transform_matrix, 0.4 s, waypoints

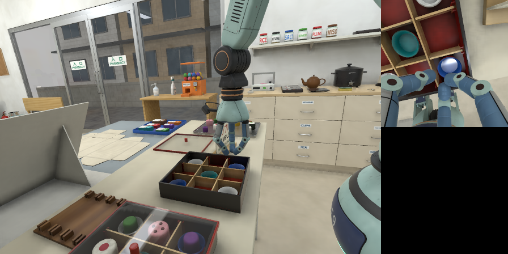R 309 -151 87, 0 0 -100, -71 -71 0, 10, tips 0 -22 146, 7 4 147, -8 4 147. Base. Camera 206 392 320, 38 -88 -27, -92 -38 -7
matrix: 0.706 -0.708 -0.002 0.309 -0.708 -0.706 0.001 -0.151 -0.002 0.000 -1.000 0.087; gripper: 0.010; thumb: 0.000 -0.022 0.146; index: 0.007 0.004 0.147; middle: -0.008 0.004 0.147
base: 0.000 0.000 0.000

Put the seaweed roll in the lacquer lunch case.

matrix: 0.631 -0.776 -0.007 0.305 -0.776 -0.631 0.003 -0.216 -0.007 0.004 -1.000 0.139; gripper: 0.009; thumb: 0.000 -0.020 0.147; middle: -0.007 0.004 0.146
